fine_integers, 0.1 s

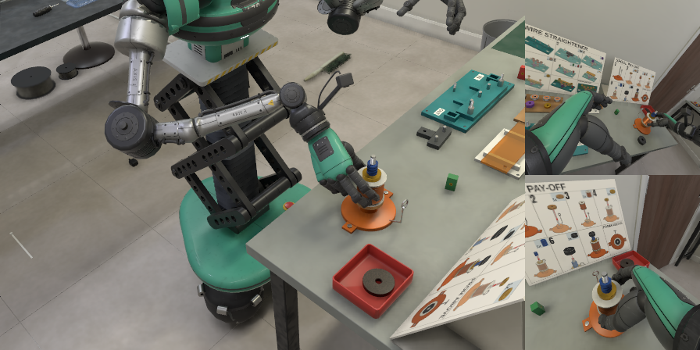R 587 -160 75, 44 44 -78, 71 -71 0, 60, tips 15 9 124, 24 84 125, 6 85 126, -10 40 65, -21 39 59. L 465 203 245, 6 -87 -49, -100 -5 -4, 96, tips 15 12 123, 21 -106 124, 4 -106 125, -13 -107 122, -28 -104 102. Camera 995 -793 779, -55 49 -67, 71 70 -7
58704,-16031,7464,-25378,-10467,-8929,6042,1538,915,12427,2396,8436,12549,634,8479,12568,-1002,4009,6507,-2131,3888,5934,46528,20335,24531,16098,-15705,9878,9600,1502,1195,12310,2112,-10563,12425,398,-10616,12531,-1257,-10692,12153,-2814,-10438,10222

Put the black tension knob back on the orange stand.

58133,-16580,8377,-25378,-10468,-8930,6048,1529,947,12427,2399,8414,12549,636,8507,12564,-1006,4015,6591,-2102,3890,5936,46540,20327,24537,16101,-15705,9880,9600,1501,1195,12310,2112,-10563,12425,398,-10616,12531,-1257,-10692,12153,-2814,-10438,10222
